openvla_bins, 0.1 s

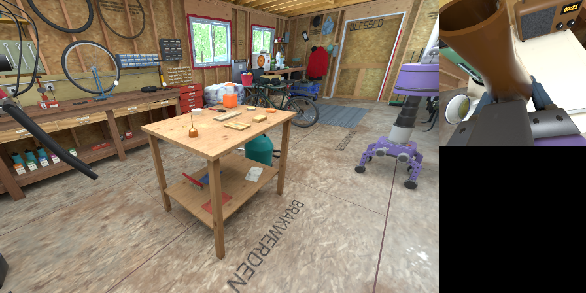R 2447 -412 1231, 62 76 -21, -69 39 -61, 64. Base. Camera 1289, -5 -90 -42

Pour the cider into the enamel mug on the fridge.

126 143 132 125 127 130 146 128 128 128
